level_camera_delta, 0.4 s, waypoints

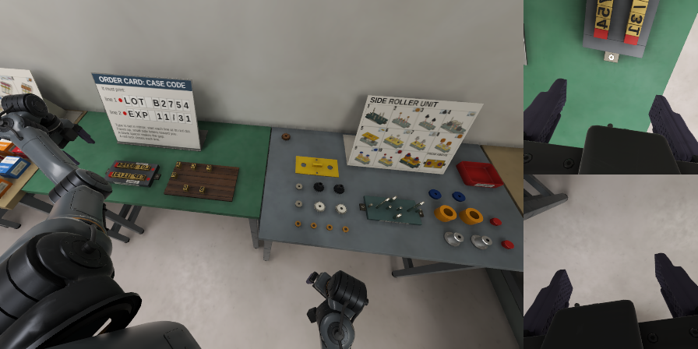R 201 744 6, 0 100 0, 74 0 -67, 94. L -694 593 469, 0 100 0, -12 0 -99, 94. Base. Head 42 59. Camera 1606, 0 85 52, 100 0 0

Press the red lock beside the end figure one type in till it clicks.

done
